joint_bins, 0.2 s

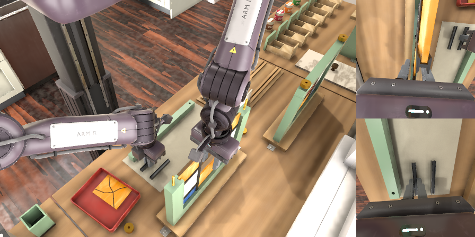R joints 32 26 -90 87 -52 -48 43, 265 -57 18, 0 0 -100, 100 2 0, 8. L joints 83 3 -126 77 -53 0 76, 446 9 139, 0 0 -100, -100 0 0, 28. Torso joints 947. Base. Camera 615 -325 766, -41 48 -77, 76 65 0

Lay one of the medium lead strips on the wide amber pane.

132 131 129 138 117 126 140 0 145 136 137 149 117 132 136 65 128 128 128 128
